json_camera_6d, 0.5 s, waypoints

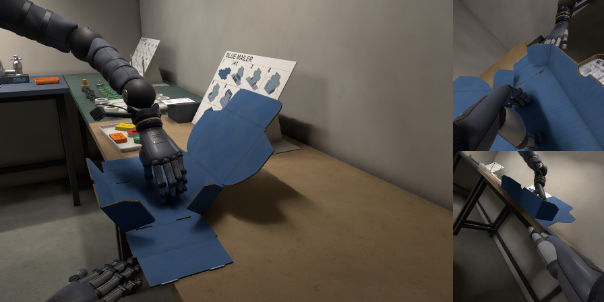R -209 275 554, 18 69 70, 37 -71 60, 29, tips 56 104 75, 27 142 99, 4 154 102, -18 145 97, -40 123 85. L -153 88 784, 0 94 34, -56 -28 78, 70, tips 14 -5 124, 21 -90 126, 4 -89 125, -12 -92 122, -27 -92 108. Base. Camera 1170, 1 -94 -34
{"right": {"position": [-0.209, 0.275, 0.554], "rotation": [-0.910, -0.149, 0.388, 0.373, -0.706, 0.603], "gripper": 0.029, "thumb": [0.056, 0.104, 0.075], "index": [0.027, 0.142, 0.099], "middle": [0.004, 0.154, 0.102], "ring": [-0.018, 0.145, 0.097], "little": [-0.040, 0.123, 0.085]}, "left": {"position": [-0.153, 0.088, 0.784], "rotation": [-0.829, 0.189, -0.526, -0.559, -0.282, 0.780], "gripper": 0.070, "thumb": [0.014, -0.005, 0.124], "index": [0.021, -0.090, 0.126], "middle": [0.004, -0.089, 0.125], "ring": [-0.012, -0.092, 0.122], "little": [-0.027, -0.092, 0.108]}, "base": [0.000, 0.000, 0.000]}

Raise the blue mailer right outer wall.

{"right": {"position": [-0.175, 0.244, 0.552], "rotation": [-0.924, -0.138, 0.356, 0.350, -0.682, 0.642], "gripper": 0.029, "thumb": [0.056, 0.104, 0.075], "index": [0.027, 0.145, 0.095], "middle": [0.005, 0.152, 0.103], "ring": [-0.018, 0.145, 0.097], "little": [-0.040, 0.123, 0.085]}, "left": {"position": [-0.154, 0.095, 0.790], "rotation": [-0.828, 0.188, -0.529, -0.561, -0.290, 0.775], "gripper": 0.071, "thumb": [0.015, -0.005, 0.124], "index": [0.021, -0.089, 0.125], "middle": [0.004, -0.091, 0.125], "ring": [-0.012, -0.092, 0.122], "little": [-0.028, -0.093, 0.108]}, "base": [0.000, 0.000, 0.000]}
